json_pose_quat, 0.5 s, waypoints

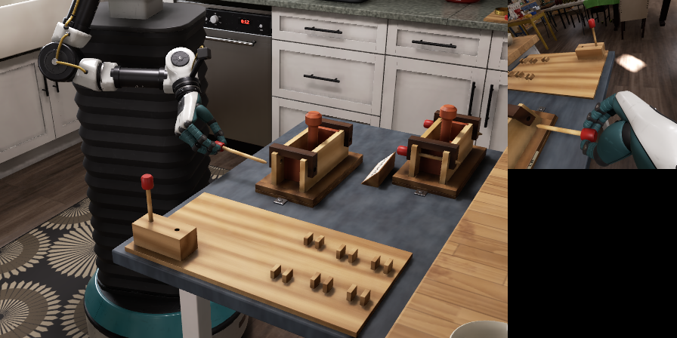R 328 -428 70, 72 -12 -68, -32 -93 -17, 15, tips 15 28 124, 23 58 125, 6 58 125, -10 43 56, -22 41 51. Base. Camera 694 -1682 638, -20 88 -43, 98 21 -1
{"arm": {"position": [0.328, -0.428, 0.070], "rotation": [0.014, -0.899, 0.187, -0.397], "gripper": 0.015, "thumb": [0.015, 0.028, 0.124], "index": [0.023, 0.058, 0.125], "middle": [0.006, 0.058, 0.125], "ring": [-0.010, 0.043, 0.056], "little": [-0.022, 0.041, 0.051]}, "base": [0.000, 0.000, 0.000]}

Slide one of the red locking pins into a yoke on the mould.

{"arm": {"position": [0.336, -0.434, 0.070], "rotation": [0.005, -0.876, 0.187, -0.444], "gripper": 0.000, "thumb": [0.015, 0.038, 0.122], "index": [0.022, 0.052, 0.123], "middle": [0.006, 0.053, 0.123], "little": [-0.021, 0.041, 0.051]}}
